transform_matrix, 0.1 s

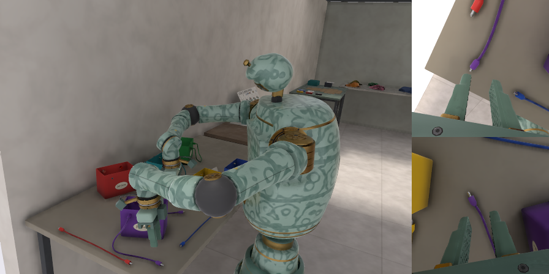R 414 -27 92, -16 2 -99, 12 99 0, 26. L 460 243 84, -16 3 -99, -19 -98 0, 26. Base. Camera 367 1050 688, -5 -95 -31, -100 3 6
right matrix: -0.980 0.120 -0.159 0.414 0.118 0.993 0.023 -0.027 0.161 0.004 -0.987 0.092; gripper: 0.026
left matrix: 0.970 -0.185 -0.156 0.460 -0.183 -0.983 0.031 0.243 -0.159 -0.001 -0.987 0.084; gripper: 0.026
base: 0.000 0.000 0.000

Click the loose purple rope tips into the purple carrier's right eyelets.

right matrix: -0.982 -0.098 -0.161 0.393 -0.097 0.995 -0.012 -0.034 0.161 0.004 -0.987 0.080
left matrix: 0.897 -0.417 -0.144 0.446 -0.412 -0.909 0.067 0.257 -0.159 -0.001 -0.987 0.076
